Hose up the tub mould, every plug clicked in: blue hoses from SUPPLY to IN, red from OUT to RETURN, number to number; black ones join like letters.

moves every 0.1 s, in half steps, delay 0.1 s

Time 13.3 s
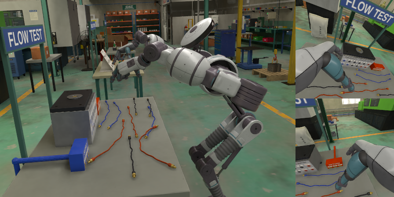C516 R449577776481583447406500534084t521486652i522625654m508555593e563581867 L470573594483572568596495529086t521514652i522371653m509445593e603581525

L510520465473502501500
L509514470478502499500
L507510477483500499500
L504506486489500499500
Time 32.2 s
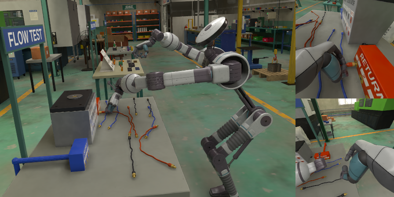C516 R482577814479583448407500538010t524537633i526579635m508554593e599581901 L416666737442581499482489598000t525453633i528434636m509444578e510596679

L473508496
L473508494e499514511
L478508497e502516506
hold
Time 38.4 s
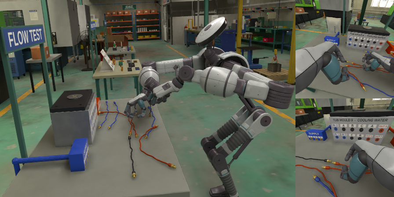C516 R476649645502583445400500497010t524537633i526579635m508554593e502599791 L508615620473583548587500550010t524463633i526421636m508445592e650592560

R484528489500500500500 L500500500500502500500
R490516495
R496508499
L500500500
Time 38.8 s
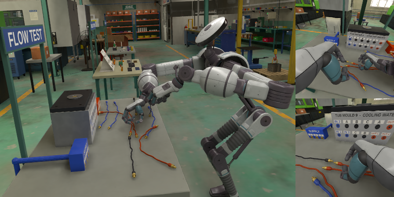C516 R474654642502583445400500496010t524537633i526579635m508554593e502602789 L508615620473583548587500549010t524463633i526421636m508445592e650592560

hold
hold
hold
R496506499e499496498
R491514497500502500500
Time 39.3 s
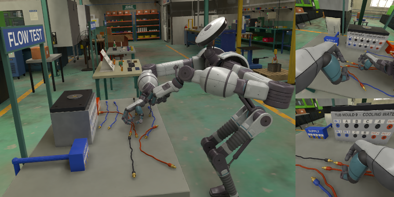C516 R473654642502583445400500496010t524537633i526579635m508554593e502602789 L508615620473583548587500549010t524463633i526421636m508445592e650592560

R483522493
R480528490498502501500
R480530490
R483530493500502500500
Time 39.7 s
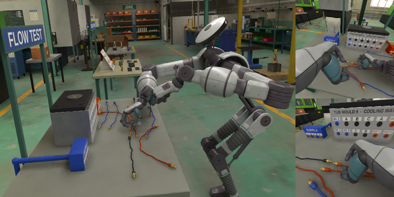C516 R470660640501583444400500498010t524537633i526579635m508554593e502605787 L508615620473583548587500549010t524463633i526421636m508445592e650592560

R485524494
R488522496
R491516497
R493512498
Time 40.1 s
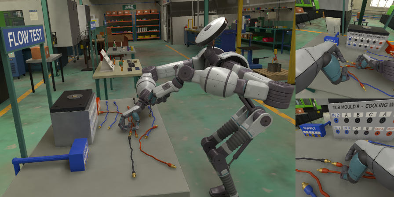C516 R467664639501583444400500498010t524537633i526579635m508554593e503607786 L508615620473583548587500549010t524463633i526421636m508445592e650592560

hold
hold
hold
R497506499
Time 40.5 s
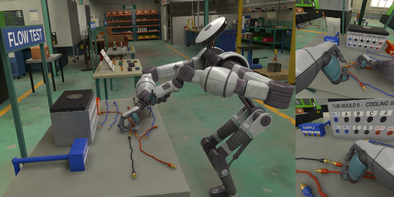C516 R467664639501583444400500498010t525537633i526579635m508554593e503607785 L508615620473583548587500549010t524463633i526421636m508445592e650592560

R496508499t499500501
hold
hold
hold
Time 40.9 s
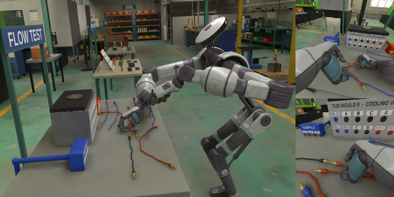C516 R466665639501583444400500498010t525536633i526579635m508554593e503608785 L508615620473583548587500549010t524463633i526421636m508445592e650592560

R504504499
R510502499
R515500499
R515498499
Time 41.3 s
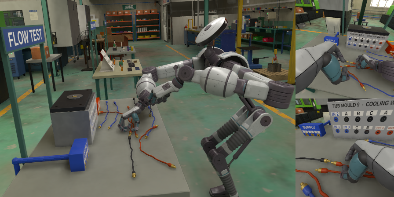C516 R467665639501583444400500498009t525538633i526579635m508554593e503607785 L508615620473583548587500549010t524463633i526421636m508445592e650592560

hold
R504500501
Rt499499500
R500500500
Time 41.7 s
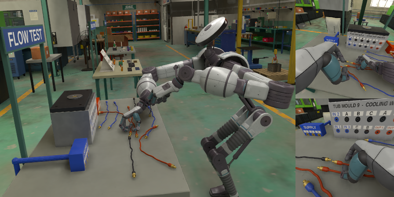C516 R469664639501583444400500498009t524538633i526579635m508554593e503608786 L508615620473583548587500549010t524463633i526421636m508445592e650592560

hold
hold
R500502500t500504500i500497500
Rt500505500i500495500
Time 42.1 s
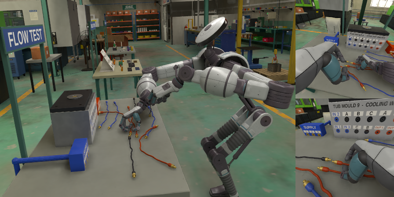C516 R469664639501583444400500498009t524538633i526579635m508554593e503608786 L508615620473583548587500549010t524463633i526421636m508445592e650592560

R500504500
Rt500503500i501495500
Rt500503500i501495500
Ri501495500
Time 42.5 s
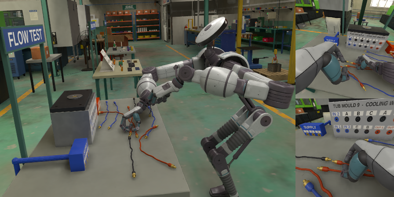C516 R469664639501583444400500498001t525542633i527572635m508554593e503608786 L508615620473583548587500549010t524463633i526421636m508445592e650592560

Rt499504500i500495500
Rt499504500i500495500
Rt499504500i500495500
Rt500505499i501495499
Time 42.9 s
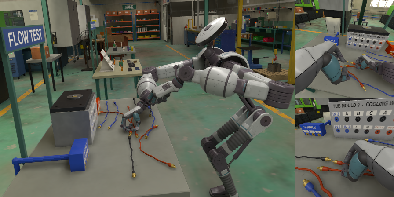C516 R469664639501583444400500498000t525544634i527567636m508554593e503608785 L508615620473583548587500549010t524463633i526421636m508445592e650592560

Rt500500499i501495499
Rt500505497i501496497m500500499
Rt501511494i502490494m500500496
Rt501517491i503486491
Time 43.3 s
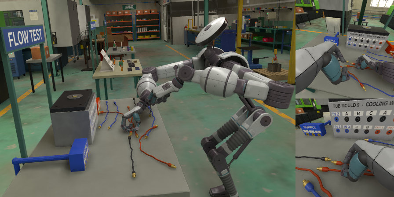C516 R469664639501583444400500498000t525545634i528565635m508555592e503608786 L508615620473583548587500549010t524463633i526421636m508445592e650592560

Rt501517491i503485491m500500496
Rm500500496
R500496500m500500496
R500486500m500500496
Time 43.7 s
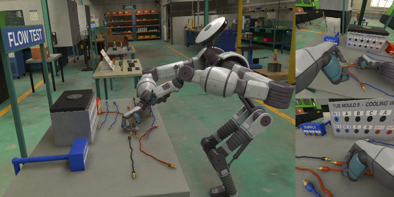C516 R469664639501583444400500498000t525545634i528565635m509555586e503608786 L508615620473583548587500549010t524463633i526421636m508445592e650592560

R500472500t501517491m500500496
R499458498m500500496
R500450500m500500496
R500448500m500500496
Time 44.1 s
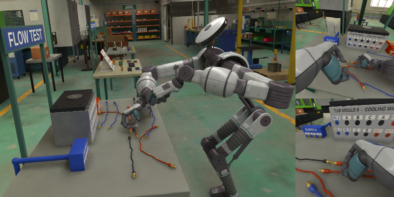C516 R469657639501583444400500498000t525546634i528565636m509555582e502604786 L508615620473583548587500549010t524463633i526421636m508445592e650592560

R500456500m500501497
R499470498
R499484498
R500494500
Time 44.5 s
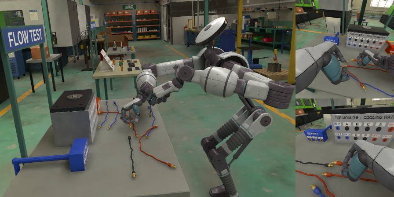C516 R469650639501583444400500498000t525546634i528565636m509556579e502600786 L508615620473583548587500549010t524463633i526421636m508445592e650592560

hold
hold
hold
hold
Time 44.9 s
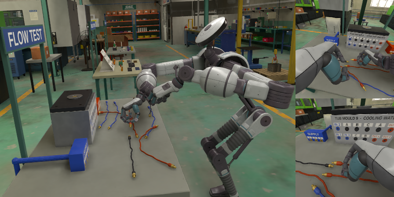C516 R469650639501583444400500498000t525546634i528565636m509556579e502600786 L508615620473583548587500549010t524463633i526421636m508445592e650592560

R497498503499504498500
R494496508499510496500e499494498
R491492516498518494500
R488488521498526494500
R484486527497534492500
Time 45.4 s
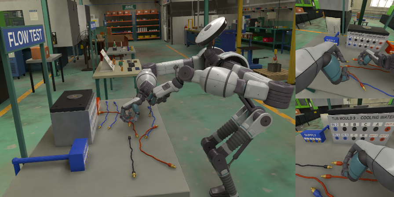C516 R468649641499582443400503507000t525546634i528565636m509556579e502599786 L508615620473583548587500549010t524463633i526421636m508445592e650592560

R482484529497538491500
R480484530496540489500
R479484532497540491500
R479484532495542491500
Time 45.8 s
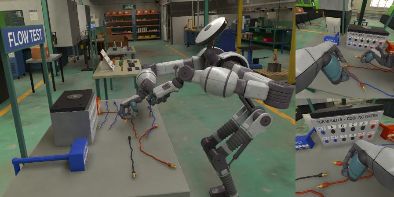C516 R463646647490581443406510532000t525546634i528565636m509556579e502600785 L508615620473583548587500549010t524463633i526421636m508445592e650592560

R479486532495542491500
R479488532493542492500
R477490533493542492500
R477496533493542492500
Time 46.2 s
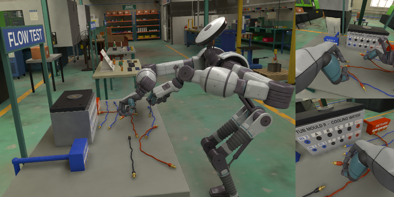C516 R459644654478579443419518556000t525546634i528565636m509556579e502601783 L508615620473583548587500549010t524463633i526421636m508445592e650592560

R477498533492540494500
R478502535492540494500
R478502535492542494500
R477502533492542494500e499484490
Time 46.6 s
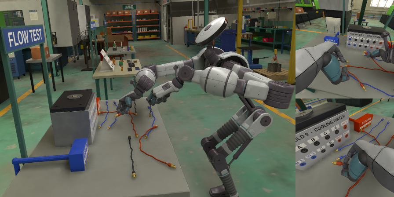C516 R454643661467577446439526575000t525546634i528565636m509556579e502603782 L508615620473583548587500549010t524463633i526421636m508445592e650592560

R479504532491542497500e497476491
R477504533491542497500e498476494
R479508532491540497500e498478494
R475504534489540499500e498482494
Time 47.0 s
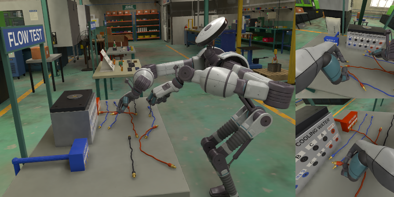C516 R449644668454575452464534587000t525546634i528565636m509556579e502599780 L508615620473583548587500549010t524463633i526421636m508445592e650592560

R477508533489540499500e498484494
R476512529489538499500e499484490
R468514525491534499500e500490487
R460520518493526498500
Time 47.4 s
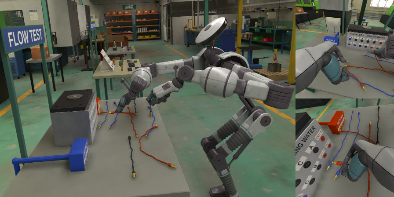C516 R443646674442572460488541591000t525546634i528565636m509556579e501596779 L508615620473583548587500549010t524463633i526421636m508445592e650592560

R453530511496520499500
R453532505
R458528501498504501500
R470518499
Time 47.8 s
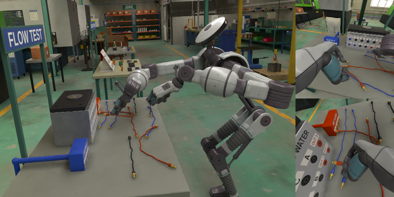C516 R434652677439571465499543590000t525546634i528565636m509556579e502599776 L507615620473583548587500549010t524463633i526421636m508445592e650592560

R483510499
R493504498
R497500499
hold
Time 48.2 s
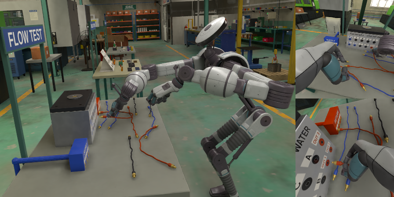C516 R431654676439571465499544590000t525546634i528565636m509556579e502600775 L508615620473583548587500549010t524463633i526421636m508445592e650592560

hold
hold
hold
hold
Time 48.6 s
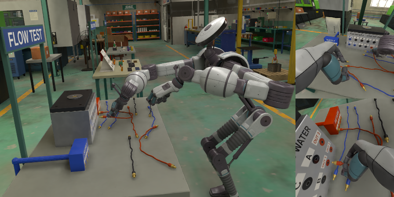C516 R431653676438571465499544590000t525546634i528565636m509556579e502600775 L508615620473583548587500549010t524463633i526421636m508445592e650592560

R494502500
R485502501501496502500
R478504499501494502500
R474504498501494502500
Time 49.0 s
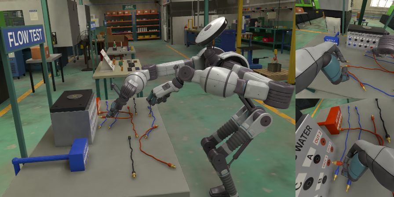C516 R428654676439570464497543590000t525546634i528565636m509556579e502600775 L508615620473583548587500549010t524463633i526421636m508445592e650592560

R478504497
R483502499
R489500499
R492498501
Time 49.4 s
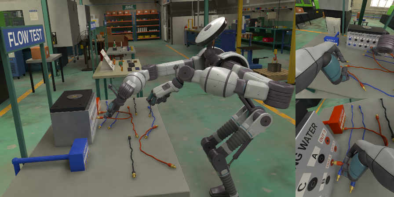C516 R425655676439570463495543590000t525546634i528565636m509556579e502600774 L508615620473583548587500549010t524463633i526421636m508445592e650592560

hold
hold
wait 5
R494500500
R490500501
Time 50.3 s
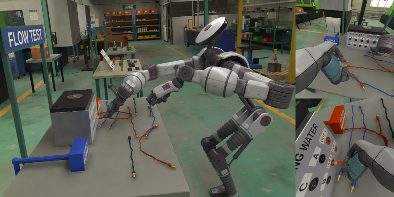C516 R424654676439570463495543590000t525546634i528565636m509556579e502599773 L508615620473583548587500549010t524463633i526421636m508445592e650592560

R485498501
R483498499
R480500498
R478500499
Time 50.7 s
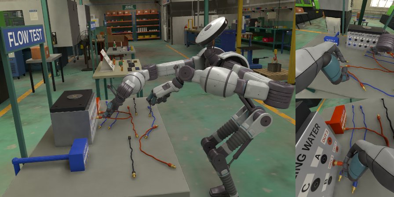C516 R423654675439570463495543590000t525546634i528565636m509556579e502599772 L508615620473583548587500549010t524463633i526421636m508445592e650592560

R477502499
R481502500
R481502500
hold
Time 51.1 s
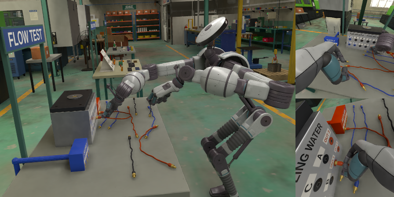C516 R422654675439570463495543590000t525546634i528566635m509556579e502599772 L508615620473583548587500549010t524463633i526421636m508445592e650592560

hold
R481502500500500500500
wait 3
R488502502
R494502502
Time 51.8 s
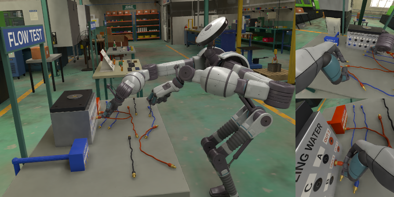C516 R422654675438570463495543590000t525546633i528566635m509556579e502599772 L508615620473583548587500549010t524463633i526421636m508445592e650592560

R501502502
R505502503
hold
hold
